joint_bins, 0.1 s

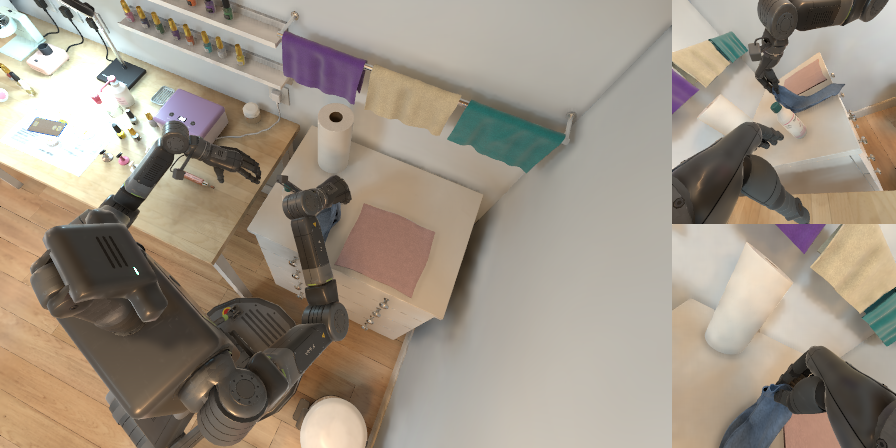R joints 48 2 -51 91 -4 -86 52, 565 31 429, 26 0 -96, 96 -2 26, 0, tips 14 40 125, 20 54 126, 3 53 125, -12 47 122, -28 49 109. L joints 7 38 13 120 73 -86 -30, 392 280 431, 11 -14 -98, -63 75 -18, 96, tips 15 12 123, 21 -106 124, 4 -106 125, -13 -107 122, -28 -104 102. Torso joints 296. Base. Camera 148 -302 1397, 33 25 -91, 69 -73 5

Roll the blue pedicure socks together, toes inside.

130 125 130 116 130 131 128 1 128 128 128 128 128 128 128 128 128 128 128 128 128 128 128 128 128 128 128 128 128 128 255 128 128 128 128 128 128 128 128 128 128 128 128 128 128 128 128 128 128 128
